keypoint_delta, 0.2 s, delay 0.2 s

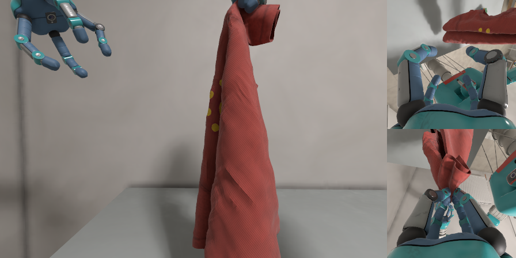R 83 -187 282, -42 91 -2, -53 -26 -81, 3, tips 0 -9 124, 7 0 127, 0 7 126, -10 0 125. L -179 -107 284, 60 80 -1, 63 -47 62, 67, tips 0 41 123, 40 0 123, 0 -40 123, -40 0 123. Base. Head 3 2. Camera 326, 0 4 100, 100 0 0

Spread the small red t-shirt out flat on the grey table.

R499500502494498498506504501t500530477i455500457m500459458r540500462 L499532504507491507530478470t500501500i501500500m500499500r499500500 B500500500 E500500
